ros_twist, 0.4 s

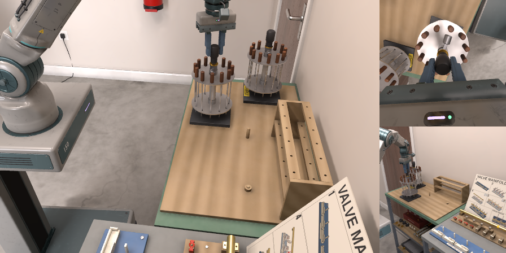R 588 215 258, 0 0 -100, -95 -30 0, 29. Camera 553 -733 691, -4 79 -61, 100 5 0

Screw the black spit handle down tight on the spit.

twist: {linear: {x: 0.000, y: -0.002, z: 0.000}, angular: {x: 0.01, y: 0.00, z: -1.39}}
gripper: {position: 0.027}
